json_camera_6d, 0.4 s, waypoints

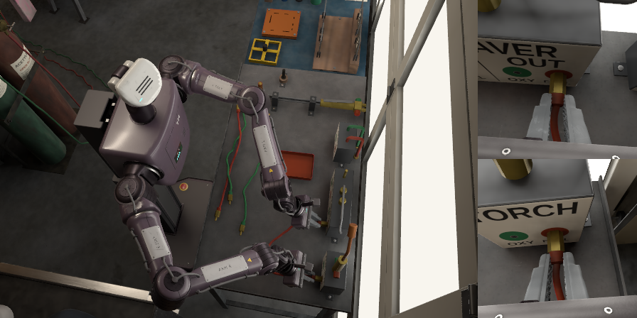R 243 400 1391, 64 45 62, -19 88 -43, 13. L 281 227 1474, 65 45 61, -21 88 -43, 13. Base. Camera 1493, -7 -45 -89
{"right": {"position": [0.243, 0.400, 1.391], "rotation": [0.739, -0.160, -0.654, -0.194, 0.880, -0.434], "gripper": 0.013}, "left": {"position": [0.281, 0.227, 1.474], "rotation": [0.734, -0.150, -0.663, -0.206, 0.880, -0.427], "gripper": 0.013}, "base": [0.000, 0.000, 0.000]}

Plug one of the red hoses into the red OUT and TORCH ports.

{"right": {"position": [0.242, 0.400, 1.392], "rotation": [0.743, -0.155, -0.651, -0.194, 0.881, -0.432], "gripper": 0.029}, "left": {"position": [0.279, 0.228, 1.475], "rotation": [0.734, -0.145, -0.663, -0.210, 0.881, -0.425], "gripper": 0.029}, "base": [0.001, 0.000, 0.001]}
